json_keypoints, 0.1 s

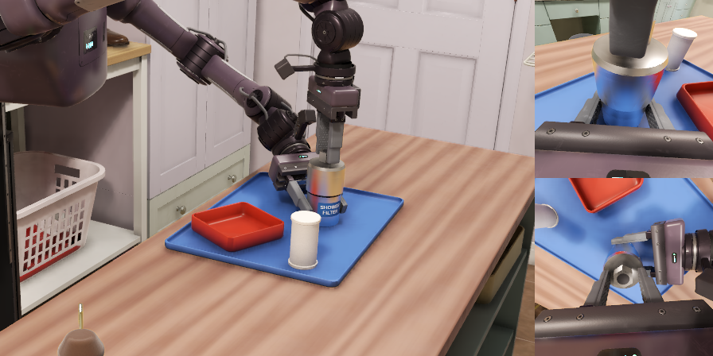R 567 -80 132, 0 0 -100, -42 91 0, 40. L 568 -85 32, 48 -79 -39, -85 -52 0, 58. Base. Camera 602 -1488 591, -9 94 -34, 99 11 5
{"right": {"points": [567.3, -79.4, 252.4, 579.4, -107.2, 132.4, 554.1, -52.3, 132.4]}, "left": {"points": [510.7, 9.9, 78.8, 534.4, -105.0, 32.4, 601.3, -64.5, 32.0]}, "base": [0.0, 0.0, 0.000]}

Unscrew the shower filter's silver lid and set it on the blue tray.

{"right": {"points": [566.9, -80.0, 252.0, 578.7, -108.0, 132.0, 554.0, -52.9, 131.9]}, "left": {"points": [510.6, 10.2, 79.4, 538.6, -102.3, 33.2, 597.0, -66.9, 33.1]}}
